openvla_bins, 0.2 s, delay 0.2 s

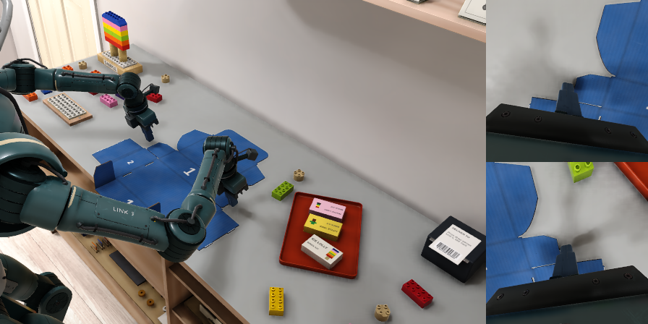R -28 106 1383, 15 67 73, 68 46 -56, 0. L -298 -80 1609, 15 67 73, 68 46 -56, 0. Base. Camera 954, 3 -79 -61

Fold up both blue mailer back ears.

128 131 130 128 128 128 0 128 131 130 128 128 128 1 128 128 128
